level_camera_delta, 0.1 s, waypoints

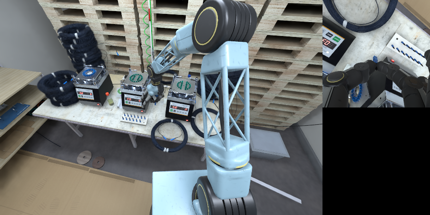R -46 710 674, -6 100 6, -95 -3 -31, 0, tips 0 -12 175, 30 99 175, 0 10 177, -30 99 175. Base. Head -2 50. Camera 988, 0 76 65, 100 0 0

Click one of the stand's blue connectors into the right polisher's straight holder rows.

R547438517501501501500t500510496i500500500m500485493r500500500 B500500500 E501499
